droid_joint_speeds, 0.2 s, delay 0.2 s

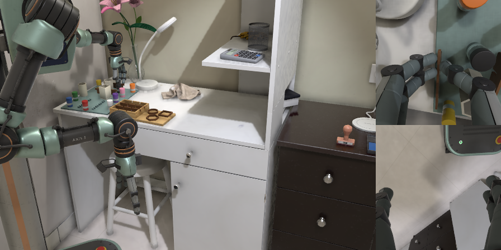R joints -40 9 128 7 -88 -85, 204 -259 763, 0 0 -100, 0 100 0, 126, tips 0 -75 146, 12 74 147, -12 74 147. L joints 23 48 42 43 -72 13, 442 684 795, 8 8 -99, -69 -72 -11, 3, tips 0 10 146, 12 -10 146, -12 -9 146. Torso joints 749. Base. Camera -27 -1233 1462, 36 83 -43, 91 -41 -2

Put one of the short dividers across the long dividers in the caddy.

[0.00, 0.00, 0.00, 0.00, 0.00, 0.00, 0.00, 0.000, 0.000, 0.000, 0.000, 0.000, 0.000, 0.000, 0.000, 0.000, 0.01, 0.00, -0.01, 0.00, 0.00, 0.00, 1.00, 0.000, -0.071, -0.038, 0.000, 0.043, -0.025, 0.000, 0.056, -0.029, 0.000, 0.000, 0.000, 0.00]
